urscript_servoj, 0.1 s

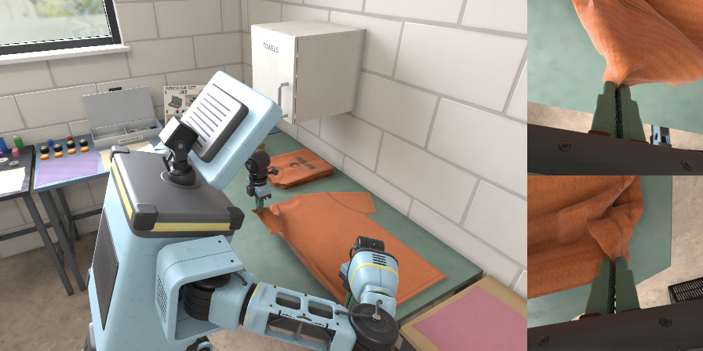R joints 100 47 -91 97 -92 88 50, 475 -262 71, -17 -1 -98, 0 -100 1, 4. L joints 126 50 -112 121 -89 75 69, 423 219 140, 2 0 -100, 0 -100 0, 4. Torso joints 443. Base. Camera -73 -733 950, 41 75 -52, 88 -48 -1
servoj([1.7508, 0.8210, -1.5863, 1.6867, -1.6052, 1.5388, 0.8720]) # right
rq_move(247) # right
servoj([2.2048, 0.8642, -1.9627, 2.1051, -1.5544, 1.3060, 1.2061]) # left
rq_move(247) # left
set_torso([0.443])
set_base([0.000, 0.000, 0.0000])

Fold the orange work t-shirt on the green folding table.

servoj([1.7322, 0.8588, -1.5912, 1.7624, -1.6463, 1.4981, 0.9118]) # right
rq_move(252) # right
servoj([2.1701, 0.8954, -1.9922, 2.2164, -1.6746, 1.2708, 1.3116]) # left
rq_move(254) # left
